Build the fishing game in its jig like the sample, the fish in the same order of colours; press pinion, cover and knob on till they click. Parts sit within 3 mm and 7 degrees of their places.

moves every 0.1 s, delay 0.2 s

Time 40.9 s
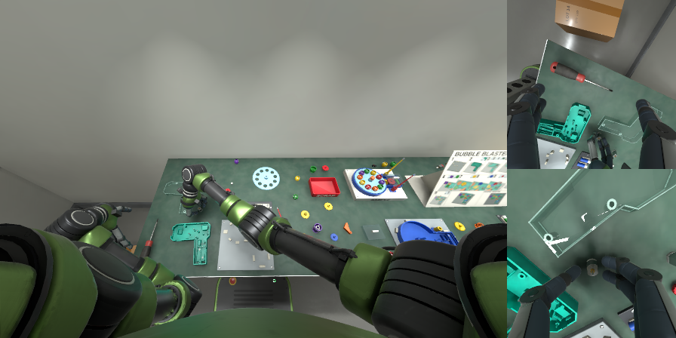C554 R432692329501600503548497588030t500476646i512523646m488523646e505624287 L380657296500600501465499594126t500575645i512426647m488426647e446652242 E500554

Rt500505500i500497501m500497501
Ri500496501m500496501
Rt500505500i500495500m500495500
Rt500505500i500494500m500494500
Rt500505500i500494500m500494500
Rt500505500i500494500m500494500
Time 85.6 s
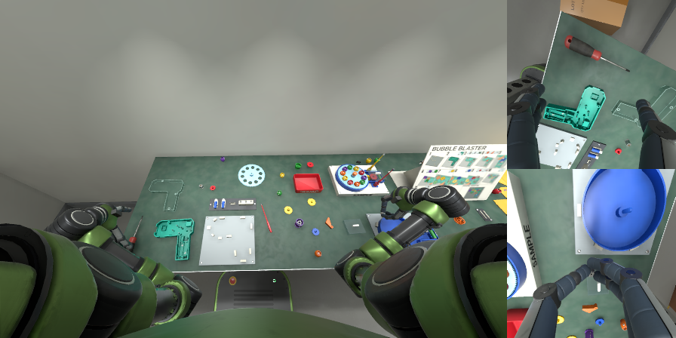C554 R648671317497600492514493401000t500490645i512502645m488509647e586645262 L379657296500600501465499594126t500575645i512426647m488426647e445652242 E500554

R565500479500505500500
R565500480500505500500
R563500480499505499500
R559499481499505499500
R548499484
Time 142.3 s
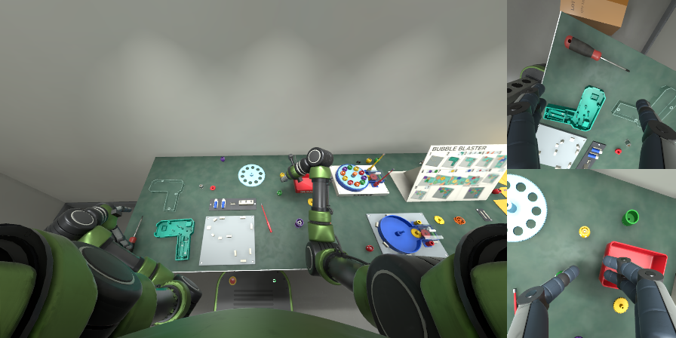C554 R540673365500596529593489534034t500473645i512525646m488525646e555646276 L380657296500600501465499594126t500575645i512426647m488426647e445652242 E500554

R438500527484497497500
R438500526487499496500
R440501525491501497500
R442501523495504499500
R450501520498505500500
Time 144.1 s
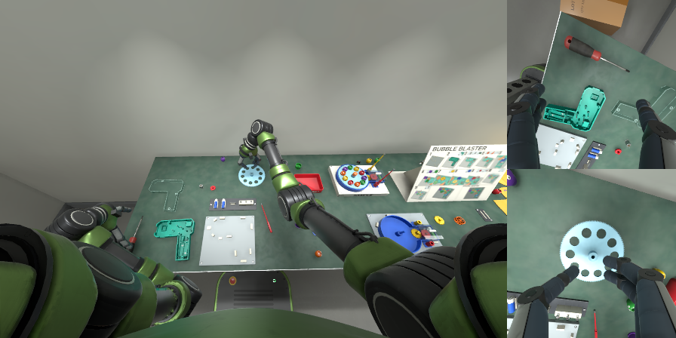C554 R494675384505600502594495534034t500473645i512525646m488525646e535623307 L380657295500600501465499594126t500575645i512426647m488426647e446652242 E500554

hold
R502508498501503500500
R504518497501507500500
R505526496500510500500
R505529496500511500500
R504528497500508500500
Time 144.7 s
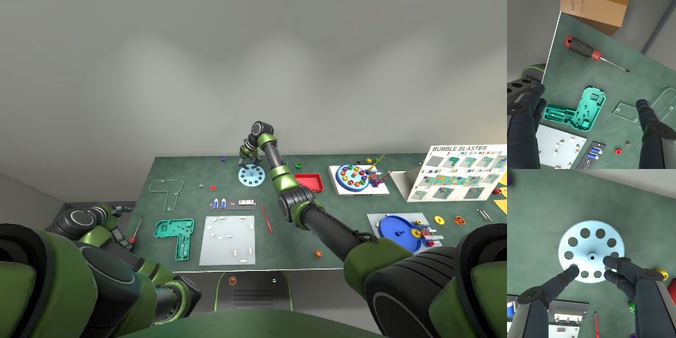C554 R495679384505600502596495529034t500473645i512525646m488525646e536626305 L380657295500600501465499594126t500575645i512426647m488426647e446652242 E500554

R503526497501505500500
R502522499
R501518499
R501511499
R500505499
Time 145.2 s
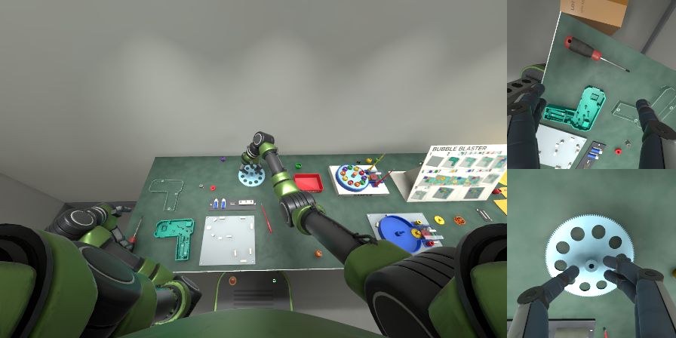C554 R496690383505600501598494520034t500473645i512525646m488525646e537627303 L380657295500600501465499594126t500575645i512426647m488426647e446652242 E500554

hold
hold
hold
Rt500504500i500496500m500496500
Ri500495500
Rt500505500m500496500
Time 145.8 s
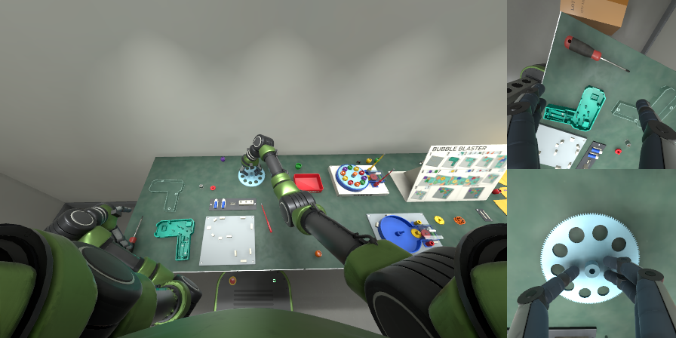C554 R496693383505600502598495520033t500474645i512524646m488524646e537627303 L380657295500600501465499594126t500575645i512426647m488426647e446652242 E500554

Rt500504500i500495500m500496500
Rt500504500i500495500m500496500
Rt500504500i500495500m500496500
Rt500504500i500495500m500496500
R501499499t500504500i500495500m500496500
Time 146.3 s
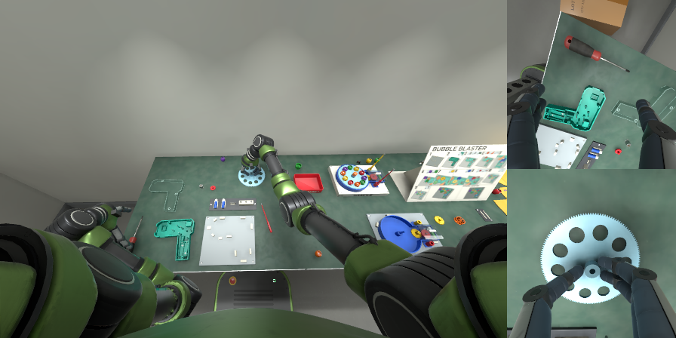C554 R496693383505600502598495520019t500481645i512517646m488518646e537627303 L380657295500600501465499594126t500575645i512426647m488426647e446652242 E500554

Rt500504500i500495500m500496500
Rt500499500i500500499m500495500
Rt500503499i500498499m500498499
Rt500506497i500495498m500497498
Rt500509497i500494498m500496498
Rt500506498i500496499m500497499
Rm500496499
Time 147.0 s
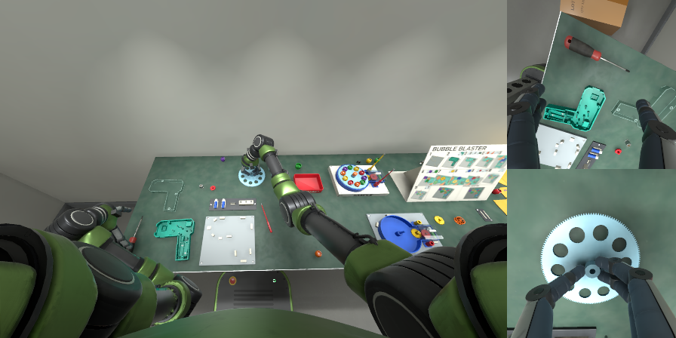C554 R496693383505600502598494520013t500484645i512513646m488515646e537627303 L380657295500600501465499594126t500575645i512426647m488426647e446652242 E500554

Ri500496499
R501499499
Ri500495498
R501497499t500506498m500495498
R501487499500501500500
R503476497500502500500
R513466491500506500500
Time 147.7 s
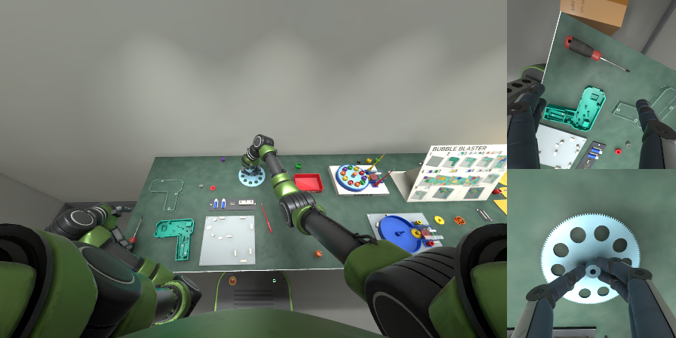C554 R496691383505600502598494519013t500484645i512513646m488515646e537628303 L380657295500600501465499594126t500575645i512426647m488426647e446652241 E500554

R526463482500511500500
R540470473500515500500t500507497i500495498m500494498
R549480467500518500500
R554488464499520500500
R555491463499521500500t500507498
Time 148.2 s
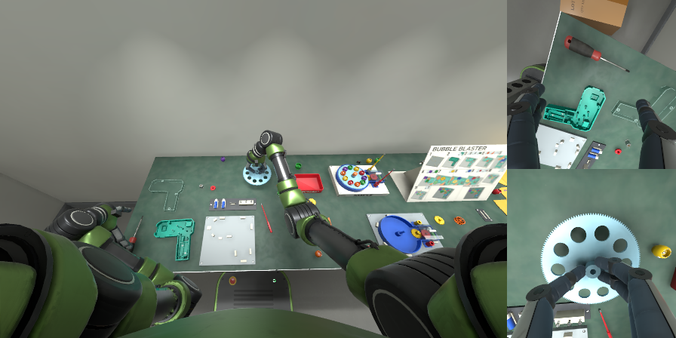C554 R508679375505600501600495503012t500484644i512513646m488515646e543637292 L380657295500600501465499594126t500575645i512426647m488426647e446652242 E500554

R555492463499522500500
R555492462499523500500
R555491463500524499500
R555491463500524499500
R555492463500525499500
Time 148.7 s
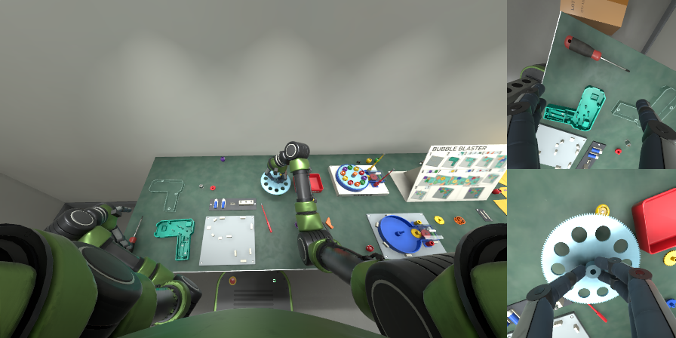C554 R532675360505600499595495470012t500484645i512513646m488515646e553647274 L380657296500600501465499594126t500575645i512426647m488426647e445652242 E500554

R555492463499526500500
R555493463499527500500
R555493463499527500500
R556494463500528499500
R555495463500528499500
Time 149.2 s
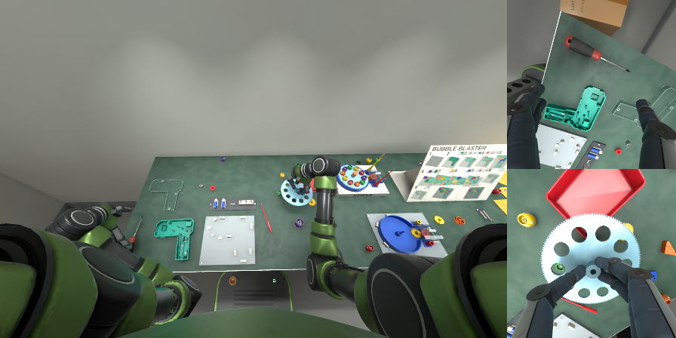C554 R556672344504600497576495435012t500484645i512513646m488515646e557651257 L380657296500600501465499594126t500575645i512426647m488426647e445652242 E500554

R555496463500528499500
R555497463499528499500
R556498462499528499500
R556499462499527499500
R556500463500527499500
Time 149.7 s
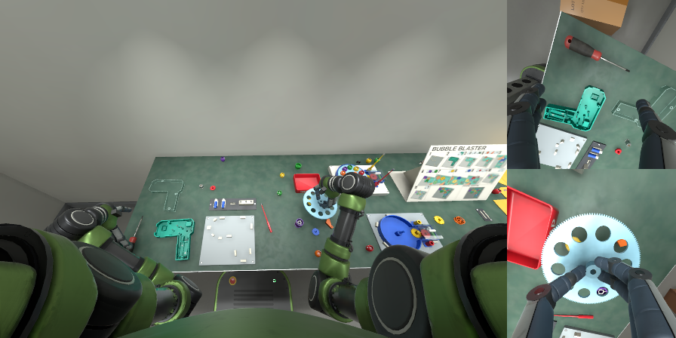C554 R581670328502600495542495409012t500484645i512513646m488515646e556652244 L380657296500600501465499594126t500575645i512426647m488426647e445652242 E500554

R556501463500527499500
R556502463499527499500
R556503463499526499500
R556503463499525499500
R556503463500524499500
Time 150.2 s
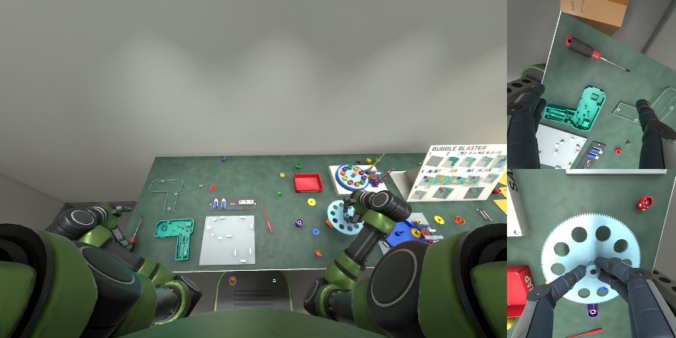C554 R605670312500600495502495400012t500484645i512513646m488515646e553652241 L380657296500600501465499594126t500575645i512426647m488426647e445652242 E500554

R556502463500523499500
R556502462499522499500
R557503462499521500500
R557503463499520500500
R555503464499518499500
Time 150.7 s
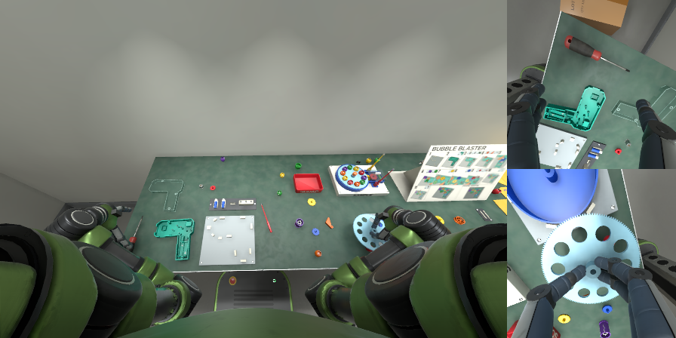C554 R629671297498600495467494406012t500484645i512513646m488515646e557652244 L380657296500600501465499594126t500575645i512426647m488426647e445652242 E500554

R551502466499516499500
R542501472500512499500
R531501480500509499500
R517500488
hold
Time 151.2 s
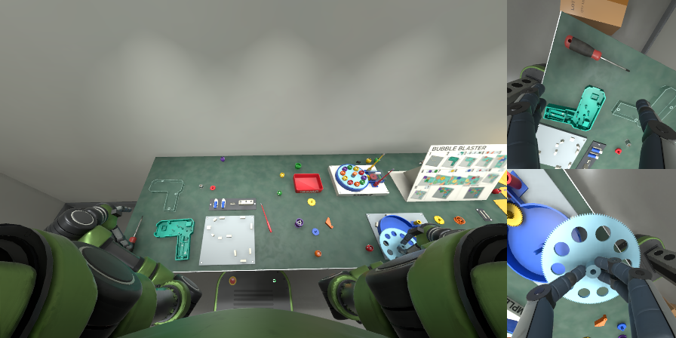C554 R649673284497600495447494415012t500484645i512513646m488515646e567651247 L379657296500600501465499594126t500575645i512426647m488426647e445652242 E500554

R502499498
hold
Rm500493498
hold
hold
R499500499
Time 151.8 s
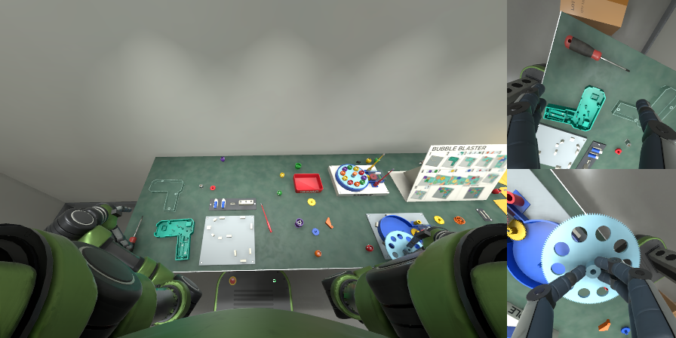C554 R651673282497600495446494416012t500484645i512513646m488515646e568651247 L379657296500600501465499594126t500575645i512426647m488426647e445652242 E500554

hold
hold
R499499500
hold
hold
hold
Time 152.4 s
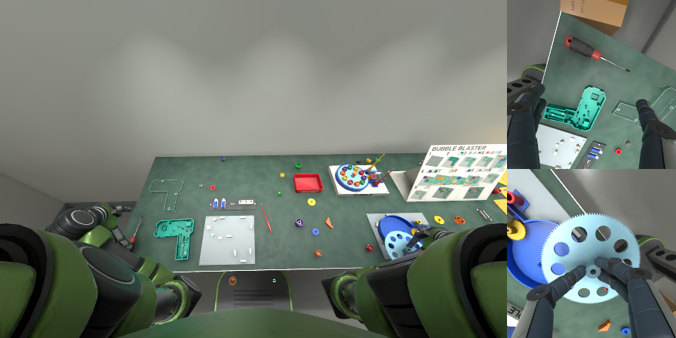C554 R651673283497600495446494416012t500484645i512513646m488515646e568651247 L379657296500600501465499594126t500575645i512426647m488426647e445652242 E500554

R506500508
R512500518500499500500
R518500526
R520501530
R520501531500499500500
R520501530
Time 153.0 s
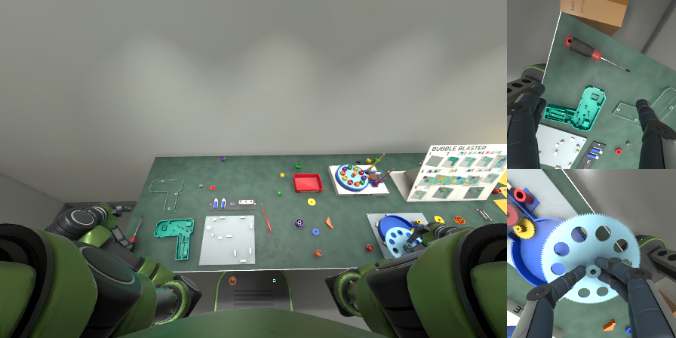C554 R655673289497600495446494416012t500484645i512513646m488515646e574650250 L379657296500600501465499594126t500575645i512426647m488426647e445652242 E500554

R519502528501498500500
R517505525
R511509517i500496499m500492497
R505512508
R501512501
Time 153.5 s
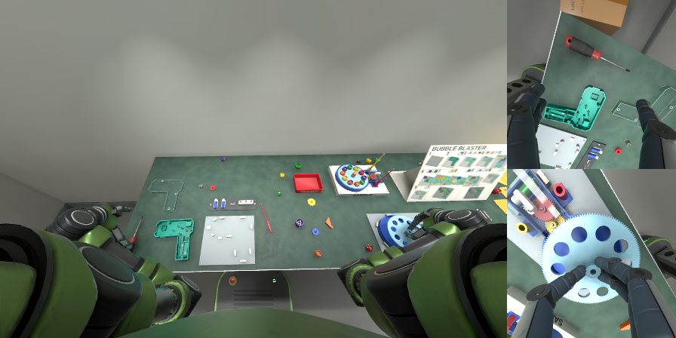C554 R664675302497600495448494415012t500484645i512513646m488515646e583647256 L379657296500600501465499594126t500575645i512426647m488426647e445652242 E500554

R499509499
R499505499
R499502499
hold
hold
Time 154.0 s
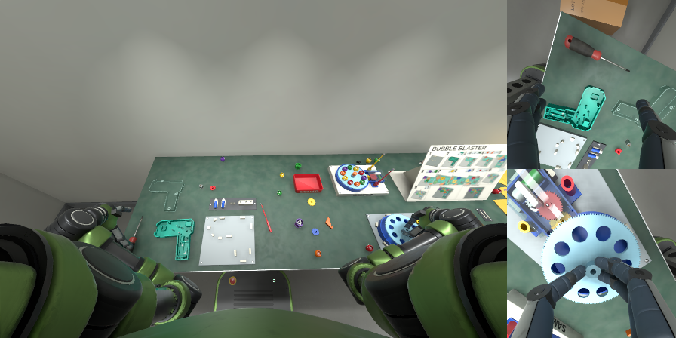C554 R664679303497600495448494415012t500484645i512513646m488515646e582647256 L379657296500600501465499594126t500575645i512426647m488426647e445652242 E500554

hold
R499505499t500504499i500498500m500494498
R499511499
R499516499
R500516499i500497499m500495498
R500510499
